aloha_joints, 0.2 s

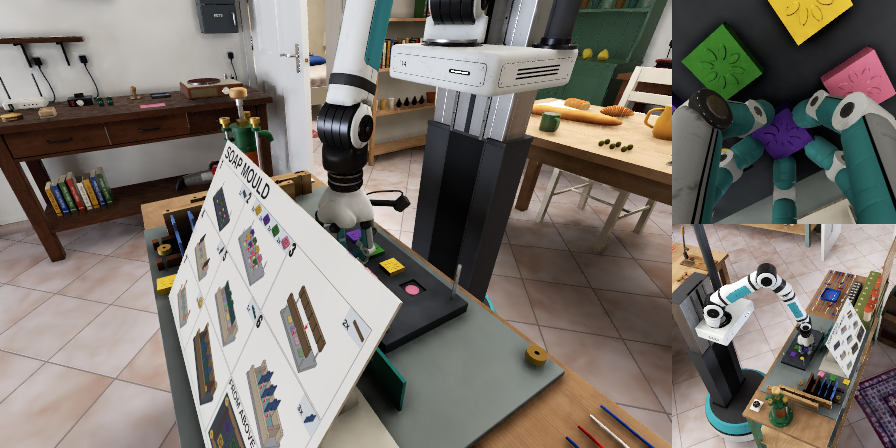R joints -27 54 104 2 22 26, 500 224 48, -2 0 -100, 100 -1 -2, 33, tips 0 -25 147, 23 -7 147, 14 20 146, -14 20 146, -22 -8 146. Torso joints 781. Base. Camera 782 674 441, -43 -74 -52, -86 50 0
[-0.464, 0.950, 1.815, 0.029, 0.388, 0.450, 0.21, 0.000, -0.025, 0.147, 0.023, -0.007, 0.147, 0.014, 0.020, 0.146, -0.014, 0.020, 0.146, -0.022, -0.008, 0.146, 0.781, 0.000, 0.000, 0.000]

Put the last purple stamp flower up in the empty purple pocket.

[-0.464, 0.949, 1.816, 0.028, 0.386, 0.451, 0.17, 0.000, -0.024, 0.147, 0.021, -0.007, 0.146, 0.014, 0.019, 0.146, -0.014, 0.019, 0.146, -0.021, -0.007, 0.146, 0.781, 0.000, 0.000, 0.000]
